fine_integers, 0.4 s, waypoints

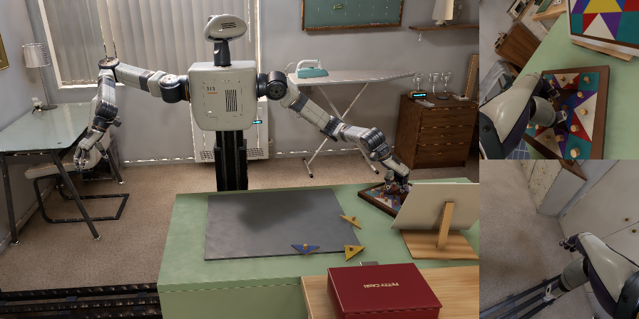R 320 -519 1021, 0 0 -100, 77 -64 0, 96, tips 15 -12 123, 21 106 124, 4 106 125, -13 107 122, -28 104 102. L 379 670 910, -1 0 -100, -36 -93 0, 8, tips 15 -30 124, 16 -63 125, 6 -44 74, -10 -40 66, -21 -39 59. Base. Camera 1745 164 1684, -91 -6 -42, -4 100 -4
32001,-51920,102134,28440,13342,42,9600,1495,-1205,12306,2110,10566,12424,396,10633,12532,-1254,10669,12162,-2812,10437,10222,37896,67010,90965,30858,-5754,-124,770,1484,-3050,12438,1553,-6261,12519,637,-4378,7416,-951,-4024,6579,-2123,-3937,5925,0,0,0

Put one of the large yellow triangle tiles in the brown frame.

32039,-51953,102107,28443,13342,40,9600,1492,-1200,12307,2112,10562,12425,393,10631,12533,-1256,10666,12164,-2814,10435,10224,47252,54150,92175,28989,-6821,543,1255,1484,-2750,12438,1453,-6661,12520,634,-4371,7418,-955,-4032,6533,-2105,-3939,5882,0,-20,2
